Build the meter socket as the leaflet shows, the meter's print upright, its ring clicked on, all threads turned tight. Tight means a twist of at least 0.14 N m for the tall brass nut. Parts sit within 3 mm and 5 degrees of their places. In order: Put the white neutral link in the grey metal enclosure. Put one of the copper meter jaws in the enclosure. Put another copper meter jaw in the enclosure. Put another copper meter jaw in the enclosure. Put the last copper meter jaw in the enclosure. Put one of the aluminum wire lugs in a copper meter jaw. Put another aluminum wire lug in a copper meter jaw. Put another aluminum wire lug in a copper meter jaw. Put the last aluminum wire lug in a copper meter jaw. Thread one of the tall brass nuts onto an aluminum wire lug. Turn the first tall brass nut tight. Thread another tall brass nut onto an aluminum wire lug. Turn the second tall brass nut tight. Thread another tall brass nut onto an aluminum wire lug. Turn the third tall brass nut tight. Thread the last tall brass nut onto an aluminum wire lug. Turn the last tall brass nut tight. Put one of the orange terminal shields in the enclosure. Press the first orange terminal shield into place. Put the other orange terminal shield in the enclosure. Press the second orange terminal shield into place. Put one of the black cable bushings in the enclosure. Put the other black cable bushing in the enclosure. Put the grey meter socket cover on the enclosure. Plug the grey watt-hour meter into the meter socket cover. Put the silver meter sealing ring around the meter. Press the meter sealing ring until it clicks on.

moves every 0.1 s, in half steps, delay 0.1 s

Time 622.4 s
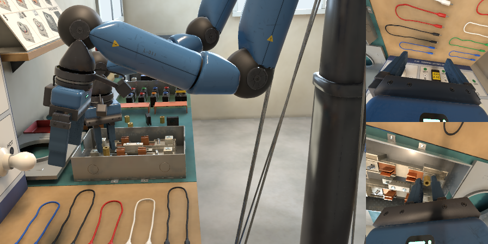C520 R445607480500600500414500450025e515535516 L444575406476597495502495400094e533543424

R500500500500392500500
R501500502500392500500
R500498500500392500500
R500498500500392500500
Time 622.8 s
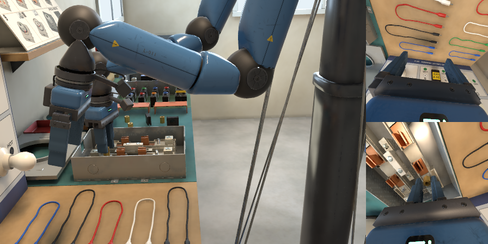C520 R445607480500600500479500402025e515535516 L444575406476597495502495400094e533543424

R500500500500392500500
R502500499500392500500
R502500499502392499500
R500500500502392499500
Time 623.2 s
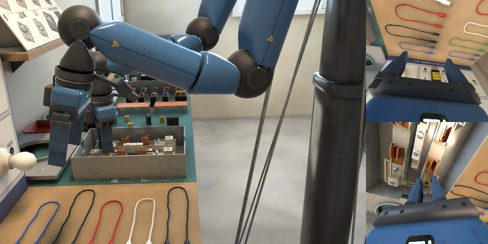C520 R445607480500600500549500413025e515535516 L444575406476597495502495400094e533543424

R500500500500392500500
R500498500500392500500
R501498502500392500500
R500500500500392500500
